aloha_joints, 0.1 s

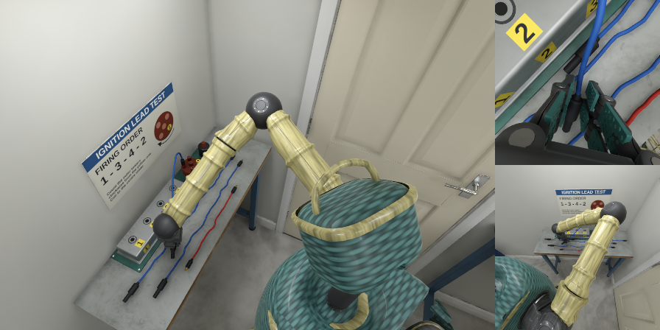R joints 111 6 59 112 84 64 -38, 612 143 42, 28 -9 -96, -57 -82 -9, 19. Torso joints 669. Base. Camera 32 272 1129, 49 -42 -76, -62 -78 3
[1.931, 0.097, 1.022, 1.956, 1.458, 1.124, -0.670, 0.17, 0.669, 0.000, 0.000, 0.000]

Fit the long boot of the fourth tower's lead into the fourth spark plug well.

[1.963, 0.105, 1.035, 1.975, 1.459, 1.140, -0.683, 0.00, 0.670, 0.000, 0.000, 0.000]
